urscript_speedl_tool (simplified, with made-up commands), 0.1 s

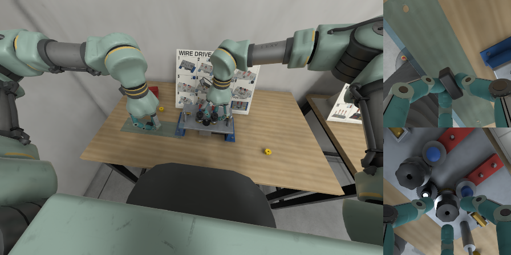R 102 414 385, 0 100 0, 98 0 19, 41, tips 0 -28 146, 24 14 146, -24 15 147. L -146 369 284, 0 100 0, 14 0 99, 9, tips 0 19 146, 7 -6 143, -6 -6 143. Base. Camera 541, 0 80 60, 100 0 0

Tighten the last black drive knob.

right: speedl(in_tool([0.004, -0.002, 0.004, -0.02, 0.01, -1.99]), a=5)
right: rq_move(183)
right: set_thumb([0.000, 0.000, 0.000])
right: set_index([0.000, 0.000, 0.000])
right: set_middle([0.000, 0.000, 0.000])
left: speedl(in_tool([0.000, 0.000, 0.000, 0.00, 0.00, 0.00]), a=5)
left: rq_move(236)
left: set_thumb([0.000, 0.000, 0.000])
left: set_index([0.000, 0.000, 0.000])
left: set_middle([0.000, 0.000, 0.000])
set_base([0.000, 0.000, 0.00])
